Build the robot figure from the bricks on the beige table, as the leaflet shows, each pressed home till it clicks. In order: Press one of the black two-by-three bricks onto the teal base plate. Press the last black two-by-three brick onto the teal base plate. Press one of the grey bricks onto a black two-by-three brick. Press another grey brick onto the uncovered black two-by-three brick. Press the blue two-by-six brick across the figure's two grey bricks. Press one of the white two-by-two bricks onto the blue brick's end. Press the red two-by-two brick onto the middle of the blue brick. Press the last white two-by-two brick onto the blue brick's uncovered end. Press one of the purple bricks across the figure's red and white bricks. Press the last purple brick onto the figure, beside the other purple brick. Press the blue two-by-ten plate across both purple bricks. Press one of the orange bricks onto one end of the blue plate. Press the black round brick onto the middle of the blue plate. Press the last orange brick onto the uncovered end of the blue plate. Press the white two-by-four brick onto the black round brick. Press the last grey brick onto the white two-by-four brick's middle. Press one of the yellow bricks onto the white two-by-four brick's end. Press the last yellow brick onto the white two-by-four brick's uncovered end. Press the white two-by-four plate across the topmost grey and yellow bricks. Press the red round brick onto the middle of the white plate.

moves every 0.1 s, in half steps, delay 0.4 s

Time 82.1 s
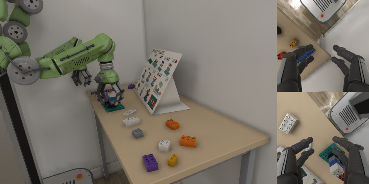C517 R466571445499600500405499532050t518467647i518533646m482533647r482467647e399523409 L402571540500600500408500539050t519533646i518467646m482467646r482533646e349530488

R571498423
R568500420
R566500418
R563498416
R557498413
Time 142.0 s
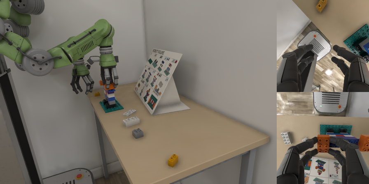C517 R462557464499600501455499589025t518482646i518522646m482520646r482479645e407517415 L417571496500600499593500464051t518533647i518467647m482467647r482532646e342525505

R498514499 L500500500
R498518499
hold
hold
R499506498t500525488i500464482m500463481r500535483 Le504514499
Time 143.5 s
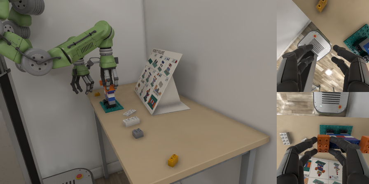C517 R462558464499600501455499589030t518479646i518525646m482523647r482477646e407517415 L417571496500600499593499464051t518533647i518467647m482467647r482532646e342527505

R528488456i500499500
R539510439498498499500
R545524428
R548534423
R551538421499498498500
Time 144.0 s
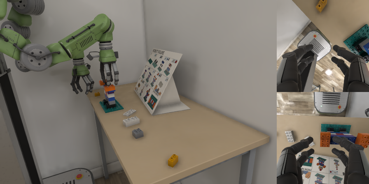C517 R463551461499600501455499589050t518467647i518533646m482533646r482467647e407513415 L417571496500600499593500464051t518533647i518467647m482467647r482532646e342527505

R548542424
R544546430
R537550438
R532552449499498498500
R524554463
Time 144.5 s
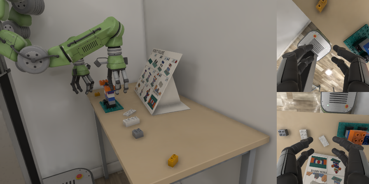C517 R476558442499600501453499588050t518467647i518533646m482533646r482467647e408515414 L417571496500600499593499464051t518533647i518467647m482467647r482532646e342527505

R516556474
R507544485
R501528496
R500514500
hold
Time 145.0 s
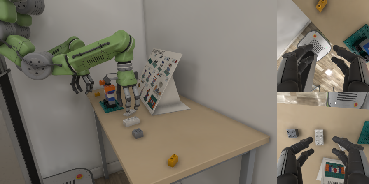C517 R486572427499600500452499588050t518467647i518533646m482533646r482467647e411521413 L417571496500600499593500464051t518533647i518467647m482467647r482532646e342527505

hold
hold
R498514499t500503500i500497500m500498500r500503500 L501500504500494500500
R498530499t500505500i500495500m500495500r500505500 L505500512500488500500
R498530501t500505500 L510500524502478501500
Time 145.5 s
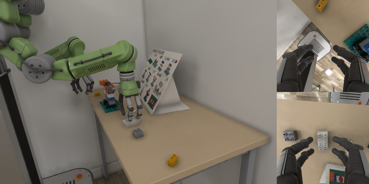C517 R487579425500600500452500588050t518467647i518533646m482533646r482467647e412523413 L417571496500600499593500464051t518533647i518467647m482467647r482532646e342527505

R500518500t500505500i500495500m500495500r500505500 L513500533502470501500
R498508499t500505500i500495500m500495500r500505500 L516500538500466500500
R498502499t500505500i500495500m500495500r500505500 L517500541500462500500
Rt500505500i500495500m500496500r500505500 L517500541500462500500
Rt500505500i500495500m500496500r500505500 L517500541502462501500
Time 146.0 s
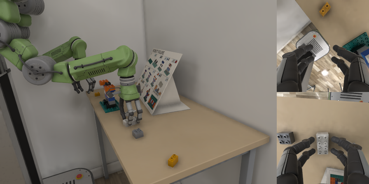C517 R487584425500600500452500588042t518472647i518529647m482529646r482471647e411525413 L418572499500600500596500473051t518533647i518467647m482467647r482532646e343527504

Rt500502500i500499500m500496500r500505500 L517502541502462499500
Rm500499500r500501500 L517504541502462499500
R498496499t500514495i500480493m500481493r500519493 L517508541500462500500
R498490501500498500500t500527487i500462481m500464482r500536481 L516510538500462500500
R496478505500492500500t500535480i500452469m500453470r500546469 L513516533502464501500
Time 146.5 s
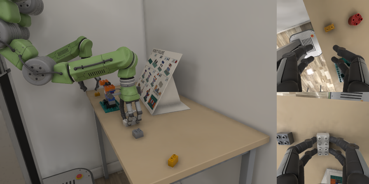C517 R487585425500600500452500588029t518478647i518524647m482523646r482477647e411525413 L423572510500600499600500508051t518533647i518467647m482467647r482532646e350529501

R497466511500486500500i500453470m500454471r500545471 L509520526502470501500
R493458525500476500500r500544472 L506522516501480498500
R488456540500468500500t500532482 L502518507501492498500
R486456548500464500500 L500510500
R487456550500462500500
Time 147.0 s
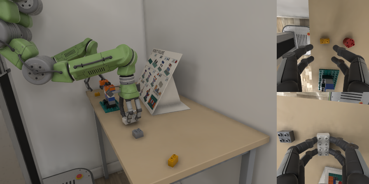C517 R487582426500600500449500586025t519481646i518522646m482521646r482481645e411524413 L428576522499600500589501546051t518533647i518467647m482467647r482532646e356531500

R485458552502462501500
R485456552502462501500
R483456551499462502500
R483456551499462502500
R479458548502462501500
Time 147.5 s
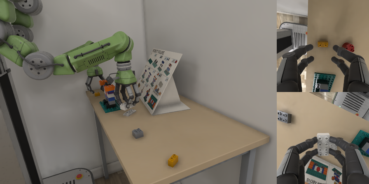C517 R484570437501600499424501566025t519481646i518522646m482521646r482481645e411520414 L429579523500600500586500551051t518533647i518467647m482467647r482533646e357532500

R476458547502462501500
R470460545500462500500
R466462544500462500500
R459466540502462501500
R451468538501462502500
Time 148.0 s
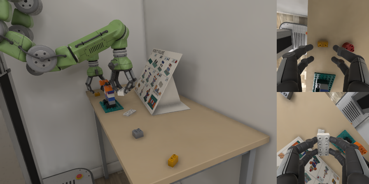C517 R480559450500600500407500538025t519481646i518522646m482521646r482481645e413515417 L429579523500600500586500551051t518533647i518467647m482467647r482533646e357532500

R451474539499462502500
R453482544500462500500
R456490549502462501500
R459496553502464501500
R467504548500468500500
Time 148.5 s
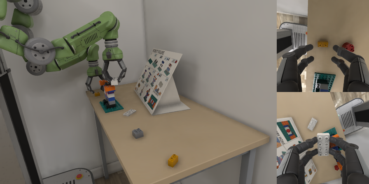C517 R470549462500600500400500502025t519481646i518522646m482521646r482481645e410508417 L429579523500600500586500551051t518533647i518467647m482467647r482533646e357532500

R473508540499472502500
R482514526501482502500
R490516514
R494512505
R496508499
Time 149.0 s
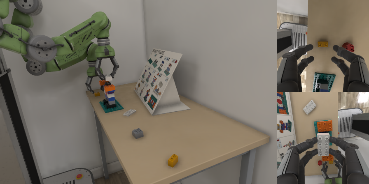C517 R458548477501600499406500465025t519481646i518522646m482521646r482481645e410506420 L429579523500600500586500551051t518533647i518467647m482467647r482533646e357532500

R499504498
hold
hold
R498500499
R498500499r500543473
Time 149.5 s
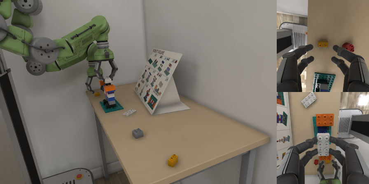C517 R456551479500600500408500460025t519481646i518522646m482521646r482481645e410508421 L429579523500600500586500551051t518533647i518467647m482467647r482533646e357532500

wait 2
R500500500498498499500
R502500501496496499500
R500500500
R499502498
R499504498
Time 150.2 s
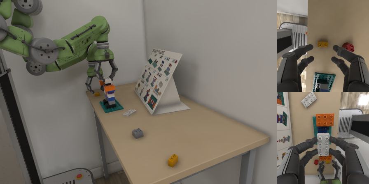C517 R456551479500600500408500460025t519481646i518522646m482521646r482481645e410509421 L429579523500600500586500551051t518533647i518467647m482467647r482533646e357532500

R499506498
R498508499
R498512499
R497518497
R497520497499500502500
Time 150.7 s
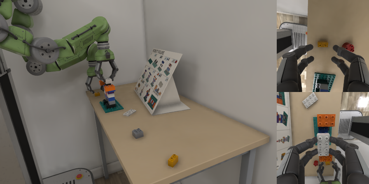C517 R457552480500600498409499459025t519481646i518522646m482521646r482481645e411508422 L429579523500600500586500551051t518533647i518467647m482467647r482533646e357532500

R499516498
R497516497
hold
Ri500454471m500455472r500544472
R497514497t500525488i500463481m500464482r500535482
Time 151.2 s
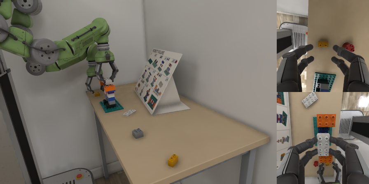C517 R457553480500600499409500459024t519481645i518522646m482521645r482481645e411509421 L429579523500600500586500551051t518533647i518467647m482467647r482533646e357532500

R497506497t500509497i500486496m500486496r500513496
R497500497t500499500i500500501m500500501r500500501
R499500498t500499500i500501500m500501500r500499500
R499500498t500499500i500501500m500501500
Rt500499499i500501499m500501499r500499499 L498498499
R497498497t500497500i500503500m500503500r500497500
R496490499t500497500i500504500m500504500r500497500
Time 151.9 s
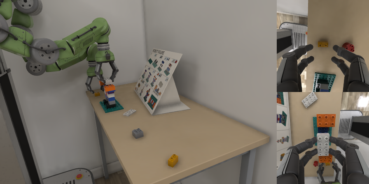C517 R456553480500600499409499459026t519480646i518522646m482521646r482479646e411509421 L429579523500600500586500551051t518533647i518467647m482467647r482533646e357532500

R498482499i500502500m500502500
R501470496500496500500t500498500
R507460492500494500500t500498500m500501500r500498500
R521466479500492500500t500498501r500498501e506484502
R536482465500488500500t500498501i500501501m500501501r500498501e509496498
R553500449500482500500e510504495
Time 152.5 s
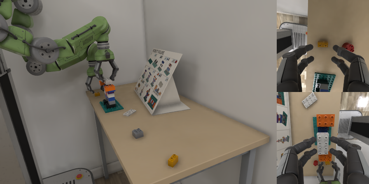C517 R456551479500600498409499459036t519475646i518527646m482526646r482475646e411508422 L429579523500600500586500551051t518533647i518467647m482467647r482533646e357532500

R565512436500478500500i500501500e511506493
R571520429500476500500
R572522428501476498500
R566524426501476498500
R558526424499476498500 L498500499
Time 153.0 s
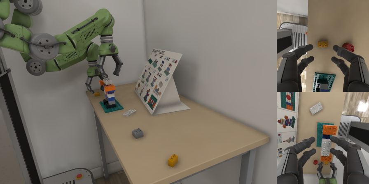C517 R464545472500600499414499449039t519473647i518528647m482528647r482472647e412505421 L429579523500600500586500551051t518533647i518467647m482467647r482533646e357532500

R551524419499478498500
R542524416501478498500
R533526412501478498500
R528524408499478498500
R519524403499476498500
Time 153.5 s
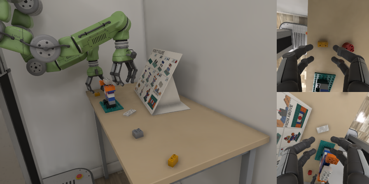C517 R483552452499600499428499431040t519473647i518528646m482528647r482472647e417506419 L429579523500600500586500551051t518533647i518467647m482467647r482533646e357533500

R511526401501476498500
R506532404501476498500
R506534412498478499500
R505540422498480499500
R503544434498480499500
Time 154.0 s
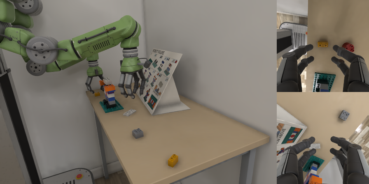C517 R493559428500600500444500417040t519473647i518528646m482528647r482472647e417508414 L429579523500600500586500551051t518533647i518467647m482467647r482533646e357533500

R502548452499482498500
R501550469499486498500
R499540483498492499500
R498528493
R498514499
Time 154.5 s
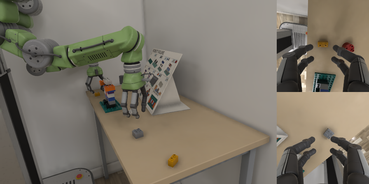C517 R494568406500600501461500408040t519473647i518528646m482528647r482472647e418510411 L429579523500600500586500551051t518533647i518467647m482467647r482533646e357533500

R498504501501500498500
hold
hold
hold
hold
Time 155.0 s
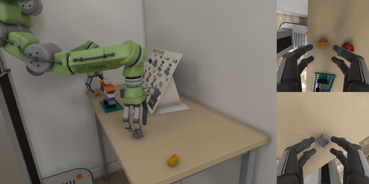C517 R495579400500600500469500405040t519473647i518528646m482528647r482472647e419513410 L429579523500600500586500551051t518533647i518467647m482467647r482533646e357533500

hold
R498496501
hold
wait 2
R498514499t500505500i500495500m500495500r500505500
R498530499
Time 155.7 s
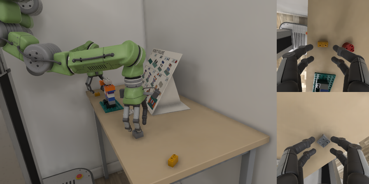C517 R495579400500600500469500405040t519473647i518528646m482528647r482472647e418513410 L429579523500600500586500551051t518533647i518467647m482467647r482533646e357533500

R498530499t500505500m500495500r500505500
R498520499t500505500i500495500m500494500r500505500
R498508499t500505500i500495500m500495500r500505500
Rt500505500m500495500r500505500
Rt500505500i500495500m500494500r500505500
Rt500505500i500496500m500495500r500505500
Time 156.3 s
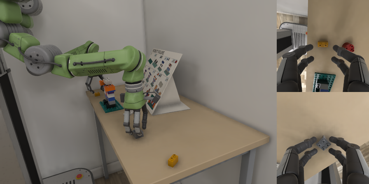C517 R495584400500600500469500405031t519477647i518524646m482523647r482477647e418515410 L429579523500600500586500551051t518533647i518467647m482467647r482533646e357533500

R498500501t500505500i500496500m500494500r500505500
Rt500505500i500495500m500494500r500505500
Rt499500500m500499500r500505500
R498498499t500499500i500501500r500506500
R498496499t500508497i500490496m500488495r500510496
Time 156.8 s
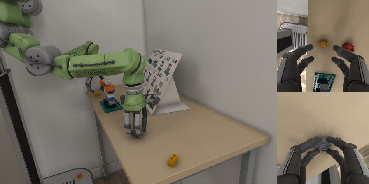C517 R495585400500600500469500405016t519485647i518517646m482515647r482484647e418515410 L429579523500600500586500551051t518533647i518467647m482467647r482533646e357533500

R498490499t500517493i500480491m500476489r500520490
R498472501t500517492i500478490m500476488r500519489
R498456506t499514493i500480491m500479490
R497448518r500519490
R497444532t499514493i500479490m500478489r500521489
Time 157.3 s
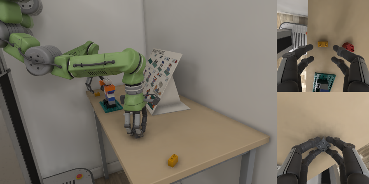C517 R495585400500600500469500405012t519487647i518515647m482513647r482489647e418515410 L429579523500600500586500551051t518533647i518467647m482467647r482533646e357533500

R496444549499502502500t499516492i500477489m500475487r500523488
R494448563t499518491i500474487m500473485r500526486
R493454579i500474486r500526485
R492458589500502500500m500473485
R488460595
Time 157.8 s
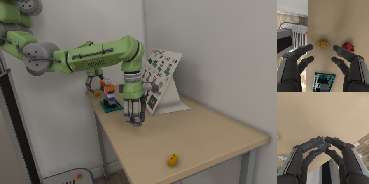C517 R494575403501600500469500405006t520491646i518513646m482510646r482490646e417512411 L429579523500600500586500551051t518533647i518467647m482467647r482533646e357533500

R484464595502502501500
R479466592
R471466589502502501500
R463466587
R456466583502502501500
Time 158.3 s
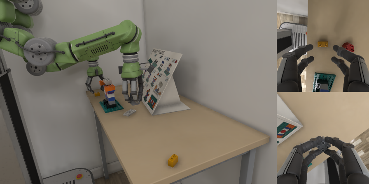C517 R492561426501600499467499405005t520491646i518512645m482510646r482490646e416508414 L429579523500600500586500551051t518533647i518467647m482467647r482533646e357533500

R447464578
R440466574501502502500e490502512 Le500498500
R433466570e491502510
R429466569501502502500
R428470566t497517491i501474487m501473485r501527485
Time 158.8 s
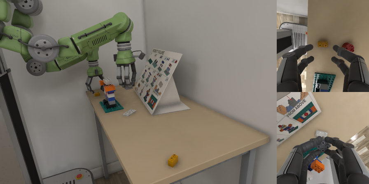C517 R484552451501600499466500406005t520491646i518512645m482510646r482490646e416506418 L429579523500600500586500551051t518533647i518467647m482467647r482533646e357533500

R430478560
R441492551502502501500i501474487m501473485r501527485
R456506537i501474487m501473485r501527485
R475516520i501474486m501473485r501527485
R489520507i501474486m501473485r501527485
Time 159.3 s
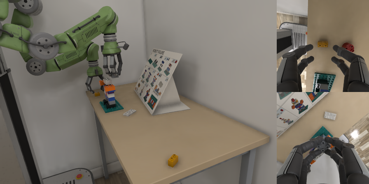C517 R466543470500600500464500407005t520491646i518512645m482510646r482490646e412504420 L429579523500600500586500551051t518533647i518467647m482467647r482533646e357532500

R496518501i501474486m501473485r501527485
R498510499500500500500i501474486m501473485r501527485
R500504500i502474486m501473485r501527485
R498502499i502474486m502473485r502527485
Ri502474486m502473485r502526485
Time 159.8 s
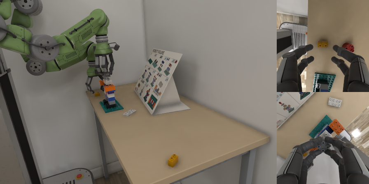C517 R456545479500600500463500407005t520491646i518512646m482510646r482490646e411507422 L429579523500600500586500551051t518533647i518467647m482467647r482533646e357532500

Ri502474486m502473485r502526485
Ri502474486m502473485r502527485
Ri502474486m502473485r502527485
Ri502474486m502473485r502527485
R500500500500494500500i502474486m502473485r502527485
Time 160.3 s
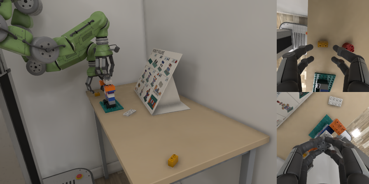C517 R456546479500600500463500407006t519491646i518512645m482510646r482490646e411508422 L429579523500600500586500551051t518533647i518467647m482467647r482533646e357532500

R500500500499490502500i502474486m502473485r502527485
R501500498i502474486m502473485r502527485
R499502498500498500500i502474486m502473485r502527485
R498504499t498518490i502474486m502473485r502527485
R498506499i502474486m502473485r502527485
R498508499i502474486m502473485r502527485
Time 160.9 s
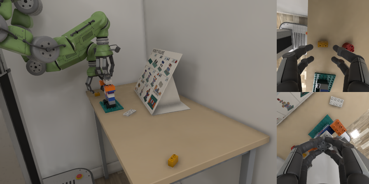C517 R456546480499600500467500406006t519491646i518512645m482510646r482490646e411507422 L429579523500600500586500551051t518533647i518467647m482467647r482533646e357532500

R499512498i502474486m502473485r502526485
R497516497i502474486m502473485r502526485
R497520497i502474486m502473485r502526485
Ri502474486m502473485r502526485
Ri502474487m502473485r502526486
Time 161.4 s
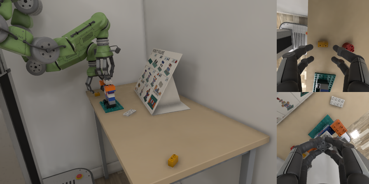C517 R456548480500600500468500405006t519490646i518512645m482510646r482490646e411508422 L429579523500600500586500551051t518533647i518467647m482467647r482533646e357532500

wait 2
R499506498t500510496i500486495m500485494r500514494 L500516500t500495500i500506500m500505500r500495500
R499500498t500499500i500499500m500499500r500501500 L501530498
R499500498i500501500m500501500r500499500 L501528498t500495500i500506500m500505500r500495500
R499500498t499499500i500501500m500501500 L498520499t500495500i500506500m500505500r500495500
Rt499499499i500501499m500502499r500499499 L498510499t500495500i500506500m500505500r500495500
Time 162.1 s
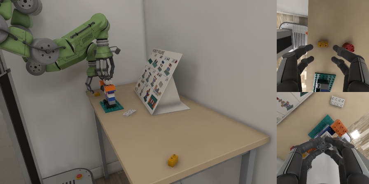C517 R456549480500600500468500405006t519490646i518512645m482510646r482490645e411509422 L429579523500600500586500551051t518533647i518467647m482467647r482533646e357532500

R499498498t500498499i500502499m500502499r500498499 Lt500495500i500506500m500505500r500495500
R498492499t500490500i500510500m500511500r500491500 Lt500495500i500506500m500505500r500495500
R499482498t499483500i500518501m500518500r500483500 Lt500495500i500506500m500505500r500495500
R499468496t499481501i500519501m500520500r500481501 Lt500501500i500501499m500505500r500495500
R505458491500498500500t499489500i500511500m500512500r500487500 Lt500501500m500505500r500495500
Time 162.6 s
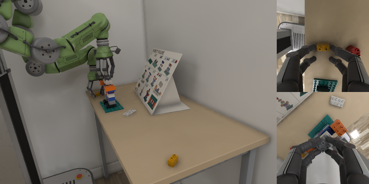C517 R456548479499600500468500405012t519487646i518515646m482513646r482487646e411508422 L429585523500600500586500551032t518525647i518476647m482475647r482525646e356533500

R519466472i500503500r500494500 Lm500505500r500495500
R535480454r500498500e501490490 Lm500505500r500495500
R549496435500498500500e504506487 Lm500505500r500495500e500500500
R558508424 Lm500505500r500495500
R562516418500498500500 Lm500505500r500495500
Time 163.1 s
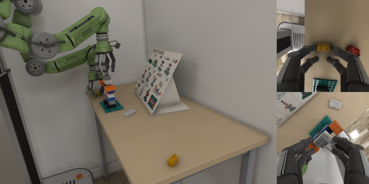C517 R457542479499600500468500405050t518467646i518533646m482532646r482469646e411504422 L429585523500600500586500551030t518524647i518478647m482482647r482518646e356533500

R563520416499496498500 Lm500505500r500495500
R563520416 Lm500505500r500495500
R563520416498498499500 Lm500505500r500495500
R563520416498498499500 Lt500492497i500509497m500509496r500492496
R563520416499498498500 Lt500478491i500528488m500526484r500475484
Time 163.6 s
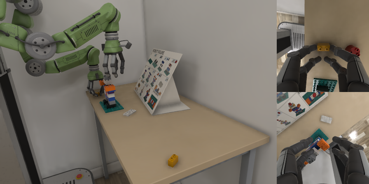C517 R472542459499600501470500405050t518467646i518533646m482533646r482467646e412504418 L429585523500600500586500551030t518524647i518478647m482490647r482510647e356533500

R563520416499496498500 Lt500468484i500543475m500539469r500461469
R563518416 Lt500466482i500546470m500541465r500459466
R565518417499498498500 Li500546470
R565520417499498498500 L498498499m500540467
R563520416499498498500 L498496499
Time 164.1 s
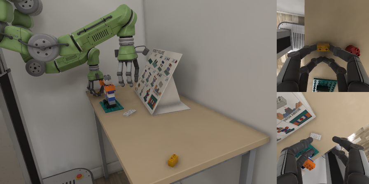C517 R490548436499600500472500404050t518467646i518533646m482533646r482467646e418505416 L429585523500600500586500551026t518521646i518479646m482495645r482505645e356533500

R562522418499496498500 L498490499
R561526422 L502474494
R557530427499498496500 L508456488
R547534439 L521440473
R538538451499498498500 L533428458500504500500
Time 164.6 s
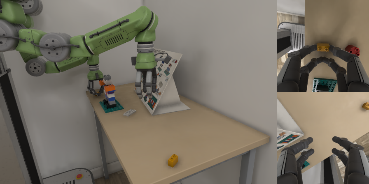C517 R508554413499600500475500403050t518467646i518533646m482533646r482467646e431506413 L429585523500600500586500551025t518520645i518480646m482496645r482505645e356533500

R528542462 L540424449500508500500
R520546475 L541422446500510500500
R512538489499498496500 L542424444499512502500
R503528497 L542426442498512501500
R498514501 L542430437498510499500
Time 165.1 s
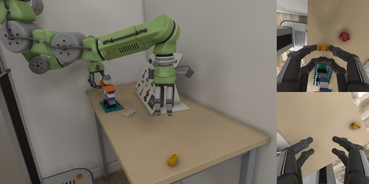C517 R521562397499600500477500403050t518467646i518533646m482533646r482467646e445506406 L434572517500600500587500550025t518520645i518480646m482496645r482505645e361531502

L541434433
L538444430
L536456427
Re500502500 L536468423e542458479
L533478418e542466477
